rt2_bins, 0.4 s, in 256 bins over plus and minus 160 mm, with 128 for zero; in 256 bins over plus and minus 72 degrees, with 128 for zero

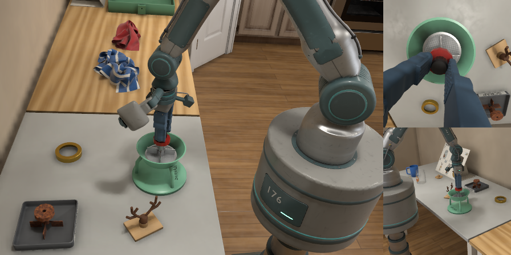R 303 -361 177, 0 1 -100, 83 56 0, 26. Base. Camera 870 352 920, -55 -57 -61, -77 63 10

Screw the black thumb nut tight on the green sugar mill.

0 128 119 128 128 128 36 255 128 128 128
